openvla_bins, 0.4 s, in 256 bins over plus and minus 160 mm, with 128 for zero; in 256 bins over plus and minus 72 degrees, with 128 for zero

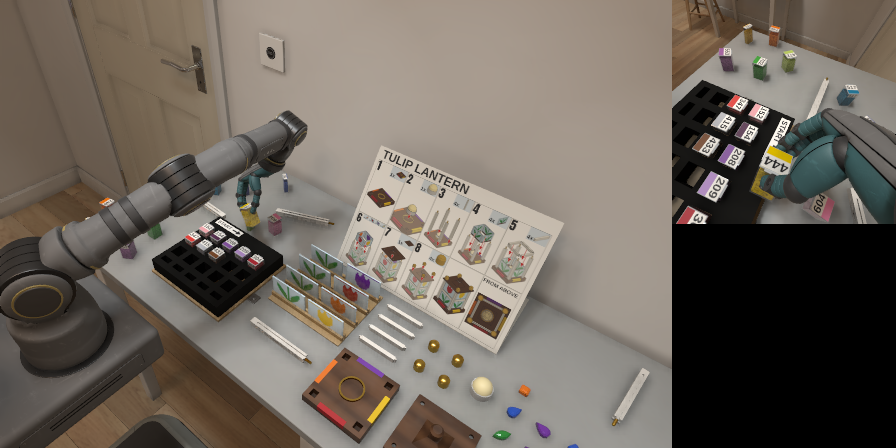R -207 -38 1104, -11 99 13, -72 -16 67, 22, tips 13 21 104, 18 55 105, 4 56 105. Base. Camera 1627, 5 -76 -65

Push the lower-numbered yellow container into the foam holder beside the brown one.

131 136 119 133 92 104 24 128 128 128 128 128 128 128 128 128 128 128 128
